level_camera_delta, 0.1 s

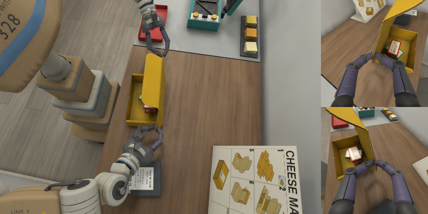R -30 550 115, 42 56 72, 86 0 -51, 0, tips 0 -6 145, 0 9 146. L -6 553 425, 31 56 -77, -93 0 -37, 0, tips 0 7 145, 0 -7 146. Base. Camera 724, -2 94 33, 100 2 0

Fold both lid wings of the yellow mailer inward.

R482500513505519496500t500508496i500486493 L481500489494481497500t500490495i500515493 B500500500
